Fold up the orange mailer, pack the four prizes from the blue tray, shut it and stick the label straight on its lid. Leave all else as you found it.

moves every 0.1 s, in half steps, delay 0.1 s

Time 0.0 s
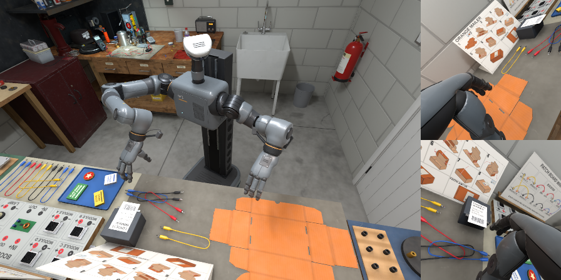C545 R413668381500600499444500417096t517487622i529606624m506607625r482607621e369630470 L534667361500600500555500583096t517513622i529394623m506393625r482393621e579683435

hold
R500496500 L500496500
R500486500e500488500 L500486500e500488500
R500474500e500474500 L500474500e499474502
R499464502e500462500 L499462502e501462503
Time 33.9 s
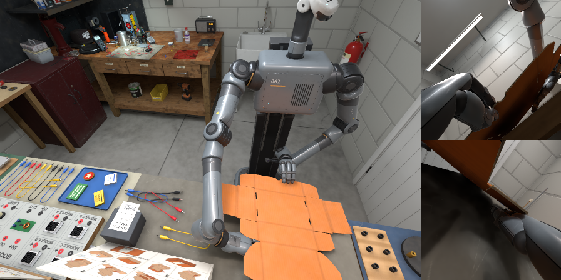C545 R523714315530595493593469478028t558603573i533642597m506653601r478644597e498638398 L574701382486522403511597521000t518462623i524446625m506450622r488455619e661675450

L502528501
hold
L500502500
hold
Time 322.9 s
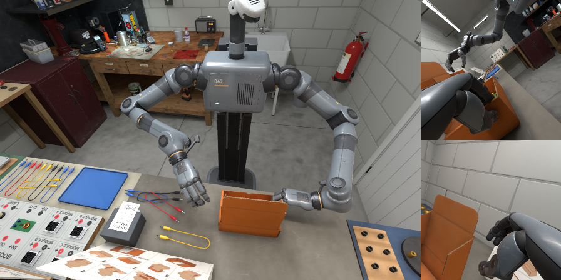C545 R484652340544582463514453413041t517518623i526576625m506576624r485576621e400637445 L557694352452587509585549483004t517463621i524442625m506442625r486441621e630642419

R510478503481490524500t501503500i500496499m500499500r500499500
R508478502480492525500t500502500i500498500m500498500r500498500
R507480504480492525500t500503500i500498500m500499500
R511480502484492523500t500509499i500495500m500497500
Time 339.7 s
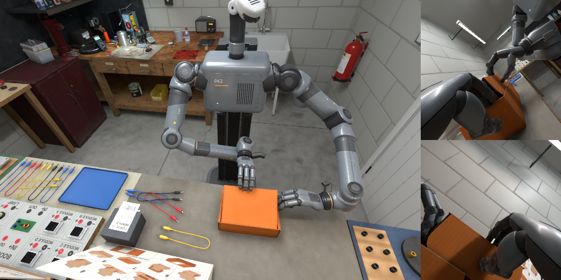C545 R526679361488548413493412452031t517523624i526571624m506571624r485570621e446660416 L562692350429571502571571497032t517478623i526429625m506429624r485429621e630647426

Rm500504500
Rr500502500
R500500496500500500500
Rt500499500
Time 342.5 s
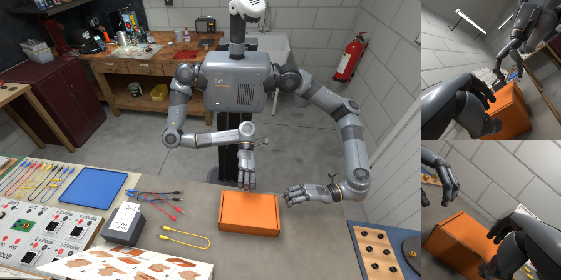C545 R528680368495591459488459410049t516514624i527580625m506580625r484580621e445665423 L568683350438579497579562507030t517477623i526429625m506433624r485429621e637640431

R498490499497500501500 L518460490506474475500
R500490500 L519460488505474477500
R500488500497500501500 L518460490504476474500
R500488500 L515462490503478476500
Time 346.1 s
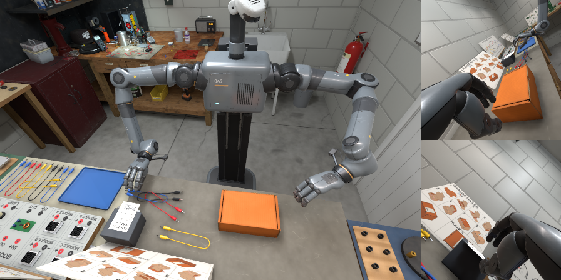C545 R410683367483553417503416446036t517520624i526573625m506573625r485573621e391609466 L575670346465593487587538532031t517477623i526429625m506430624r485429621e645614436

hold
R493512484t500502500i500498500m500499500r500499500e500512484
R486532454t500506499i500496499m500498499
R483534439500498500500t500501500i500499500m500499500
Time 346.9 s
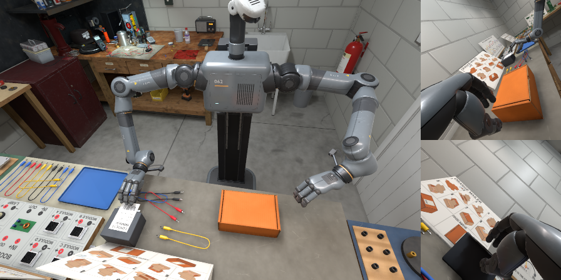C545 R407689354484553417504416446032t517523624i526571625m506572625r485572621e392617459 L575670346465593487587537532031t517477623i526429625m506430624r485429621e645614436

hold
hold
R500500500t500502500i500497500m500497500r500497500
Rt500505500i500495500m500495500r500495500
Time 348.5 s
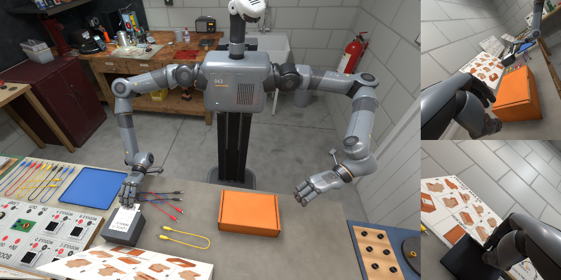C545 R406688352484553417504416446003t517535624i524556626m506554625r487553621e392618458 L575670346465593487587538532031t517477623i526429625m506430624r485429621e645614436

Rt501508497i499492498
hold
hold
Rm500499499r500499499
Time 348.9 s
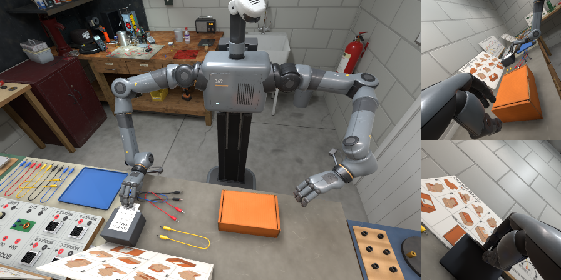C545 R406688352484553417504416446001t517536624i524554625m506553624r487548622e392618458 L575670346465593487587538532031t517477623i526429625m506430624r485429621e645614436

Rt501508497i499492497
Rt501509497r500498499
R499498502t501510497i499491497m500498499
R500490504
R500480507t501511496i499490496
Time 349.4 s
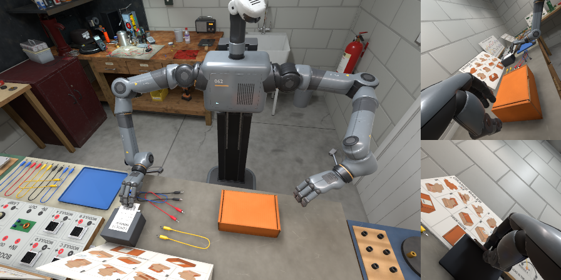C545 R406688352484553417504416446000t517537623i524554625m506553624r487548621e392617458 L575670346465593487587538532031t517477623i526429625m506430624r485429621e645614436

R503466511t501511496i499489495m500498499r500498499
R504448516
R503432518t502512496m500496498
R503420518
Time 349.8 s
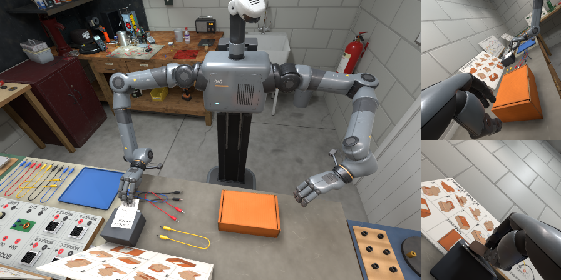C545 R407681354484553417504416446000t516540622i524551624m506553624r488546620e391611461 L575670346465593487587538532031t517477623i526429625m506430624r485429621e645614436

R503418518
R503448511
R502482504
hold
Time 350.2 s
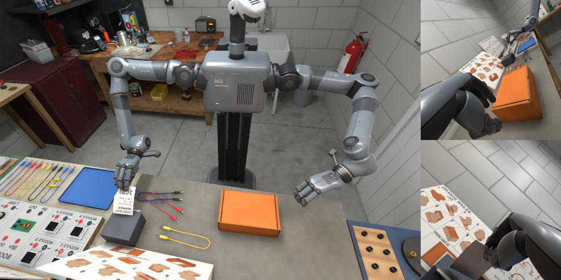C545 R407666357483553417504416445000t516540622i524551624m506553624r488546620e392598467 L575670346465593487587538532031t517477623i526429625m506430624r485429621e645614436

hold
hold
hold
R545486506497500501500t502511497i499491497m500494498
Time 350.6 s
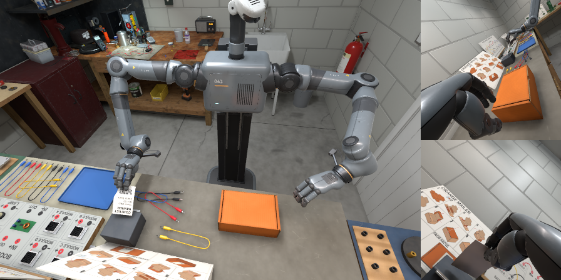C545 R407665357484553417504416446000t516540622i524551624m506553624r488546620e392598467 L574670346465593487587538532031t517477623i526429625m506430624r485429621e645614436

R591476513493498500500
R610482508492498502500
R610494499492498502500e496548467
R611502494493498500500t502509497i499492497m500496497e499564460
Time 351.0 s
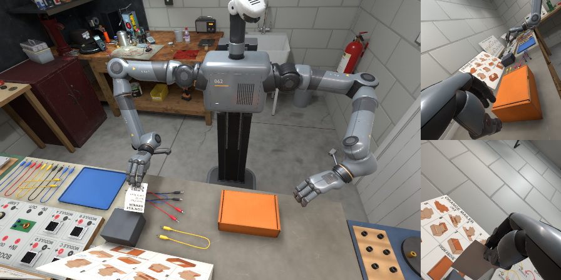C545 R423662359484550415505414449000t516539623i524551625m506552624r488546620e392601466 L575670346465593487587538532031t517477623i526429625m506430624r485429621e645614436

R612502493493498500500t502507498i499493498
R611502497493498500500
R611498497492496502500
R613500495492496502500
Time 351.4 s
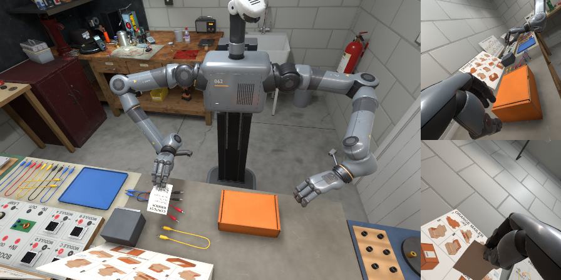C545 R447662357484545412506412454000t517539623i524551625m506552623r488546620e392616457 L575670346465593487587537532031t517477623i526429625m506430624r485429621e645613436

R613500495492498502500e535588442
R611500494493498500500e546584439
R611502494493496500500e555582444
R605504496493496500500e562576448
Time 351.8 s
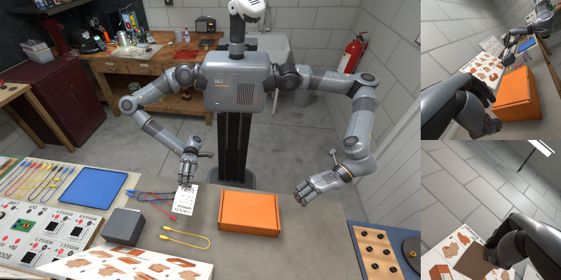C545 R471662356485540409507409459000t517538623i524550625m506552623r488546620e400636445 L575670346465593487587538532031t517477623i526429625m506430624r485429621e645614436

R599508494495498501500e565568450
R597508493495498501500e570560454
R597510491496498500500e575554457
R597510491496498500500e580548460
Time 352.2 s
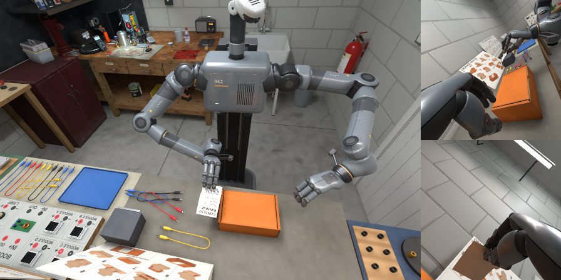C545 R494663355486535407509407464000t517538623i524550625m506552623r488546620e414651434 L575670346465593487587538532031t517477623i526429625m506430624r485429621e645614436

R595510494495498501500t501508497e579540466
R575508496t501510497i499493497m500496498e564528475
R555510498t502511496i499492497e547518484
R544510501500498500500t502512496i499492496m500495498
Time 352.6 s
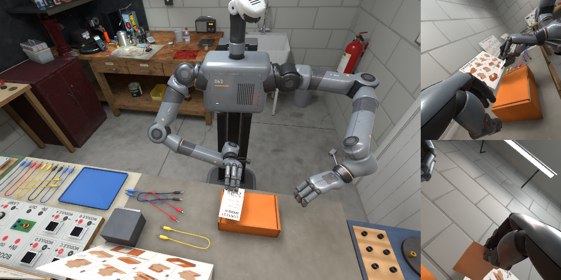C545 R513666353486532406509406467000t516538623i524550625m506552623r488546620e431660426 L575670346465593487587538532031t517477623i526429625m506430624r485429621e645613436

R539510500t502509497i499493497m500496498
R524506498t501507497i500494497
Rt501507498
hold
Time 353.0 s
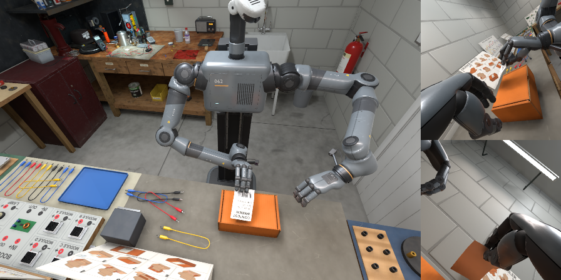C545 R521668353487531406510406467000t516539623i524551625m506552623r488546620e438663424 L575670346465593487587538532031t517477623i526429625m506430624r485429621e645613436

hold
R499500502
hold
R502504501499502495500
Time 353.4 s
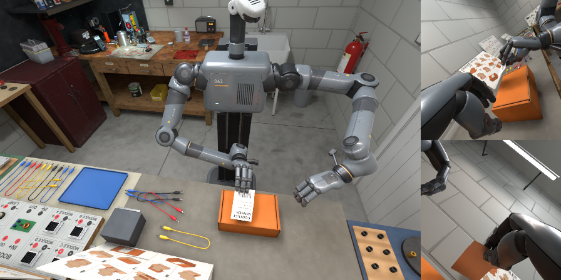C545 R521668353487532406510406467000t516538623i524551624m506552623r488546620e438663424 L575670346465593487587538532031t517477623i526429625m506430624r485429621e645614436

R501510503497504486500
R500516504496504479500
R500520504497506477500
R500520504497504482500
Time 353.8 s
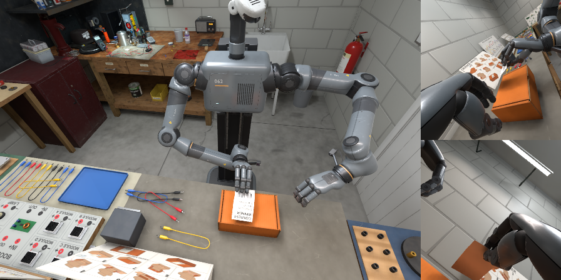C545 R521670353488531406500405469000t516538623i524551624m506552623r488546620e441665426 L575670346465593487587538532031t517477623i526429625m506430624r485429621e645614436

R501522505496502491500
R501528510492500498500
R501532514487500502500
R502534515482500503500
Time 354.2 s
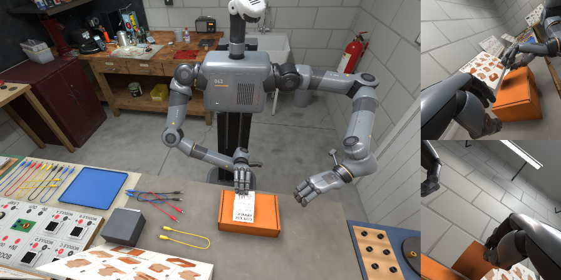C545 R522675355489528405491404473000t516538623i524551624m506552623r488546620e444668428 L575670346465593487587538532031t517477623i526429625m506430624r485429621e645614436

R503532514479500504500
R501524510484500504500
R500512504493500500500
hold
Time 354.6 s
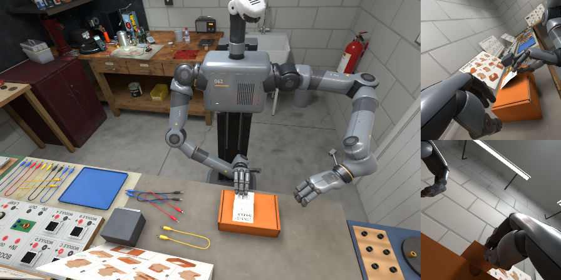C545 R522681357488514402494401486000t516538623i524551624m506552623r488546620e448669429 L575670346465593487587538532031t517477623i526429625m506430624r485429621e645614436

R500500500500500500500
hold
hold
L459502487501500494500t500495500i500505500m500504500r500504500
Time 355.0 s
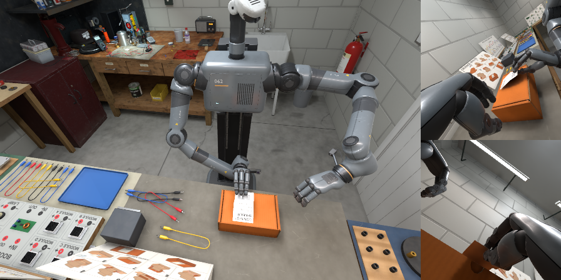C545 R522681357488514402494401487000t516538623i524551624m506552623r488546620e448669429 L575670346465593487587538532031t517477623i526429625m506430624r485429621e645614436

L418504474506500487500t500492500i499507500m500507500r501507500
L399502467507502485500t500497500i500501500m500501500r501505500
R497500498 L397502466505500484500t501488497i500506498m500503499r500505500
L397508473505500484500t500498500i500504500m500504500
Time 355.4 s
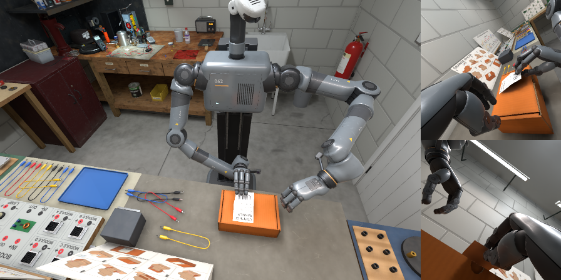C545 R522681357488514402494401487000t516538623i524551624m506552623r488546620e448669429 L558671340473596491590528533022t517472623i525434625m506434624r486435621e642616426

L399514481505500484500t500498501m500504501r500504500
L397518485502500485500t499501502i500502501m500504501r500504500
L397522485502500485500t500498500i500504500m500505500r500504500
L401536494t500495500i500505500m500506500r500504500
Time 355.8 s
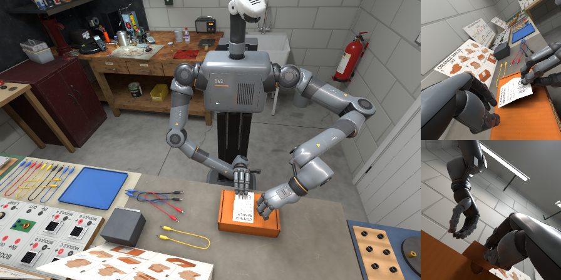C545 R522681357488514402494401487000t516538623i524551624m506552623r488546620e448669429 L537675336484599495593517534013t517468624i525439625m506438625r486440621e632625409

L412548503t500494500i500505500m500506500r500505500
R500500500 L445546506i500505500m500505500r500505500
R501500498 L476536504t500495500i499505500m500506500r500505500
L495528501t500495500i500505500r500504500
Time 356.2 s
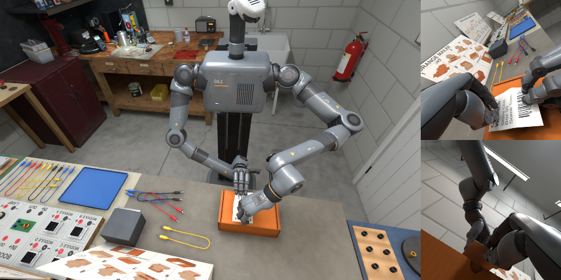C545 R522681357488514402494401487000t516538623i524551624m506552623r488546620e448669429 L522684336487599496593514534001t517463624i524445625m506445625r487445621e621634400

R501500498 L499522502t501491497i500505498m500503498
L501518503t502479491i499512494m500506496
Lt504468484i498519491m500509495
Rt503510497 Lt506466481i498520490m500510495r500502500
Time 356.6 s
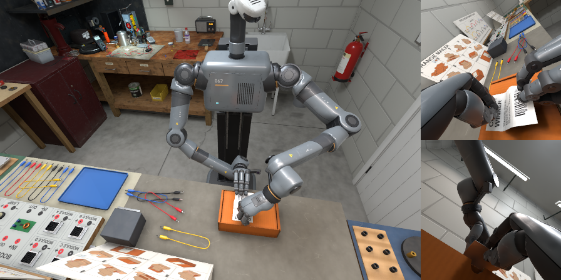C545 R522681357488514402494401487000t516538623i524550624m506552623r488546620e448669428 L522686336487599495593514534000t516457623i524449624m506450623r487448621e620636401

Rt503512496i499493497m500495497 Lt505472486i499516493m500508497r500504500
Rt502509497i500494498m500496498 Lt504480490i499512494m500506497r500499500
R500498500t500503499i500498499m500499499 Lt504480490i499513494r500498500
R500496500t500499500i500501500m500501500r500501500 Lt506471484i499518491m500509495r500498500
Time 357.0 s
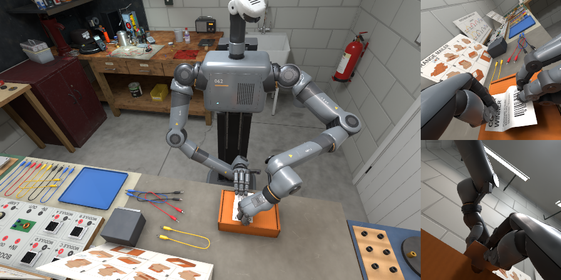C545 R522681357488514402494401487000t516538623i524550624m506551623r488546620e448669428 L522687336487599495593515534000t515455622i524448624m506449624r487450621e620636401

R498496499t500498500i500502500m500502500r500502500 Li498519491
R498496499t500500499i500501500m500501500r500501500 Lt506469483i498520490m500510495
Rt500499500i500501500m500501500r500501500
R498498499t500498500i500503500m500503500r500503500e500496493
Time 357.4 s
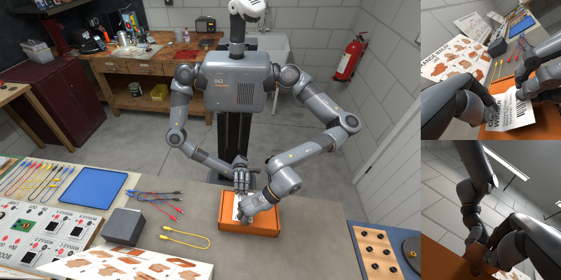C545 R522680357488514402494401487001t516535623i524552624m506553623r487547620e448669428 L522687336486599494593515534000t515454622i524449624m506449624r487449621e620636401

R500496500t500492500i501511500m500509501r499510500
R500496500t500497500i501506500m500504501r499511501
R498498499t501493499i501509500m500508501r499514501
R498498499t502491499i501508500m500508500
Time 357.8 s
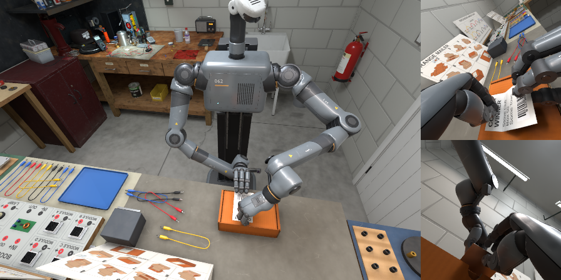C545 R522679357488514402494401487013t516530624i525559624m506559624r487557621e448668427 L522687336486599494593515534000t515454622i524449624m506449624r487449621e620636401

Rt502491499m500508500r499509500
Rt501493500
hold
Rt501499501
